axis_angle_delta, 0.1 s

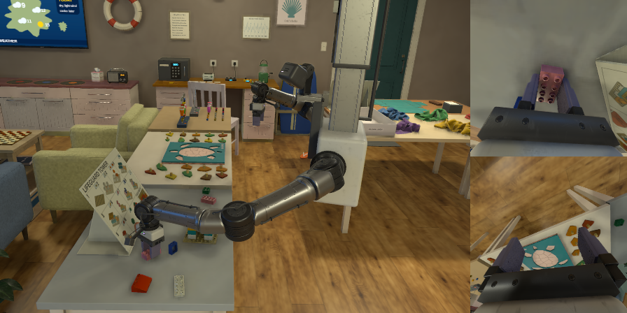R 420 -420 292, 0 0 -100, 0 100 0, 94. L 627 468 19, 0 0 -100, 90 -44 0, 34. Base. Camera 65 1511 832, 22 -91 -36, -97 -25 2

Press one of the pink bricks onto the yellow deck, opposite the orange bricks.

right position: 0.0 0.0 0.0
left position: 0.0 0.0 0.0; gripper: 0.0
base: 0.0 0.0 0.0
